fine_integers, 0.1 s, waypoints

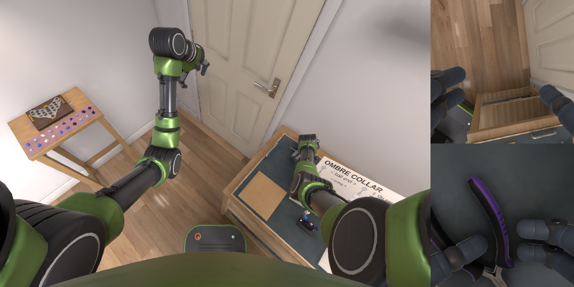R 562 -492 815, -4 4 -100, -52 85 6, 26, tips 0 -22 129, 12 21 130, -12 21 130. L 675 93 1294, 32 9 -94, 57 -81 11, 72, tips 0 45 145, 12 -43 147, -12 -44 146. Base. Camera 102 -1 1769, 50 1 -87, 1 -100 0
56213,-49187,81454,8471,-29926,-763,2560,0,-2181,12906,1151,2103,13024,-1151,2076,13009,67470,9303,129428,29370,9541,5246,7191,0,4547,14511,1152,-4311,14656,-1152,-4397,14643,0,0,0

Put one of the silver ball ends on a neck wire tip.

56213,-49187,81854,8484,-29965,-683,2508,0,-2154,12891,1151,2116,13016,-1152,2045,12997,67447,9285,129349,29363,9541,5241,7169,0,4521,14511,1152,-4299,14661,-1152,-4383,14642,-18,-4,2
